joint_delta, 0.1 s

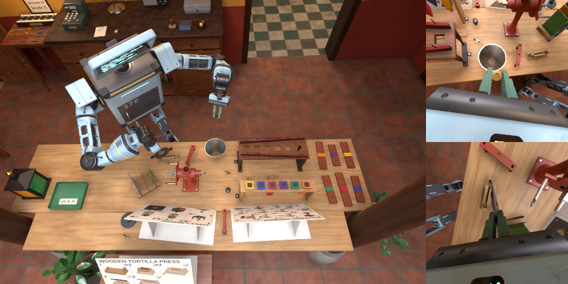R joints 82 28 -67 114 -104 99 -7, 399 -63 205, 0 17 -99, 100 -5 -1, 6. L joints 50 65 -17 117 -91 82 -16, 454 314 291, 34 -46 -82, -81 -59 0, 19. Torso joints 479. Base. Camera 1187 -167 1454, -44 26 -86, 58 81 -5

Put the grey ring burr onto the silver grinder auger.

R556500477416573510315494 L501501501501501500500481 B500500500
